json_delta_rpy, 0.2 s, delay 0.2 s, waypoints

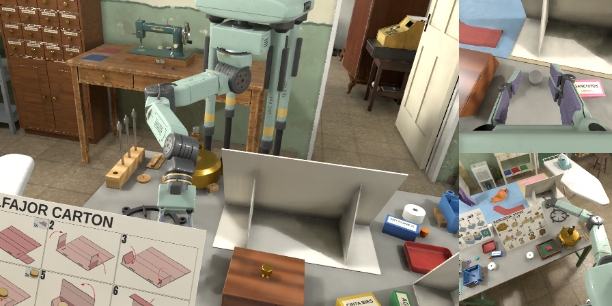R 1020 189 879, 69 31 -65, 40 -92 0, 52. Base. Camera 1593 509 1485, -83 -30 -47, -38 92 7

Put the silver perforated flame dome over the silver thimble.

{"arm": {"position": {"x": 13.9, "y": 5.7, "z": -20.0}, "rotation": {"roll": 0.0, "pitch": -0.2, "yaw": -0.1}}, "base": {"forward": 0.1, "left": 0.0, "turn_left": 0.0}}
